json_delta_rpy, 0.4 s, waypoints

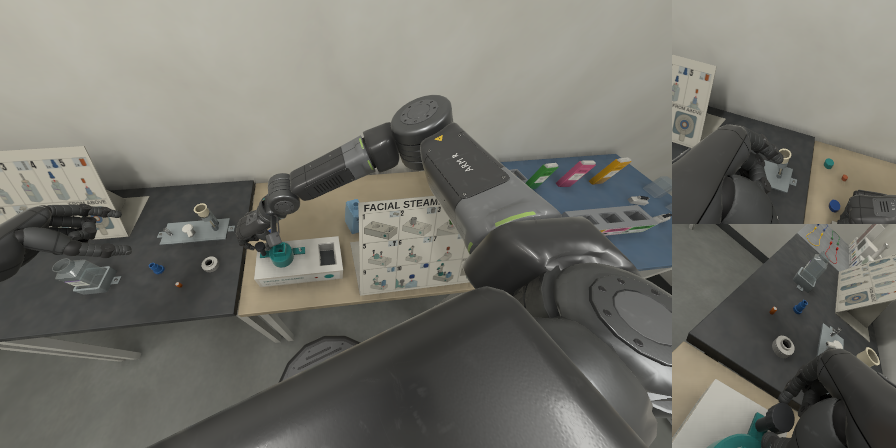R 441 49 128, 0 0 -100, 33 95 0, 18, tips 16 24 124, 15 70 125, 7 44 70, -10 41 62, -22 39 55. L 405 239 369, 18 -69 -70, -97 -25 0, 54, tips 16 0 125, 15 -93 126, 6 -44 74, -10 -40 66, -22 -39 59. Base. Head -23 54. Camera 60 -26 691, 53 -23 -81, -39 -92 0

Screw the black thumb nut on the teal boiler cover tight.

{"right": {"position": {"x": 1.3, "y": -0.6, "z": 0.0}, "rotation": {"roll": -0.3, "pitch": 0.1, "yaw": 29.7}, "thumb": {"thumb_x": -0.2, "thumb_y": 0.2, "thumb_z": 0.0}, "index": {"index_x": 0.0, "index_y": -0.3, "index_z": 0.0}, "middle": {"middle_x": -1.0, "middle_y": -0.7, "middle_z": 3.7}, "ring": {"ring_x": 0.0, "ring_y": 0.0, "ring_z": 3.0}, "little": {"little_x": 1.0, "little_y": -1.0, "little_z": 2.4}}, "left": {"position": {"x": -0.1, "y": -0.7, "z": 0.1}, "thumb": {"thumb_x": 0.0, "thumb_y": 0.3, "thumb_z": 0.0}, "index": {"index_x": 0.0, "index_y": 0.2, "index_z": 0.0}, "middle": {"middle_x": 0.0, "middle_y": 0.0, "middle_z": 0.1}, "ring": {"ring_x": -0.1, "ring_y": 0.1, "ring_z": -0.5}, "little": {"little_x": 0.2, "little_y": 0.0, "little_z": 0.0}}, "base": {"forward": 0.1, "left": -0.2, "turn_left": 0.0}, "head": {"pan": 0.0, "tilt": -0.1}}
